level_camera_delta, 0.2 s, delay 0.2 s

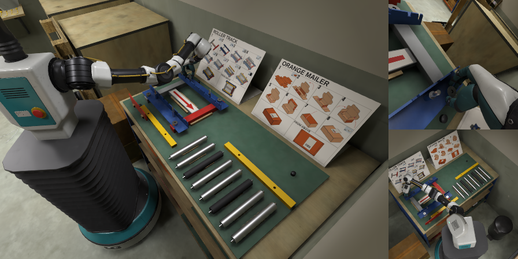R -77 696 1118, 0 100 0, -86 0 51, 23, tips 15 28 124, 24 66 125, 6 66 125, -10 41 66, -21 39 60. Base. Camera 757, -5 73 68, 100 6 0

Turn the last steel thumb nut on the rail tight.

R500500499499532500481t504528489i498486496m499486494r500500497l500500497
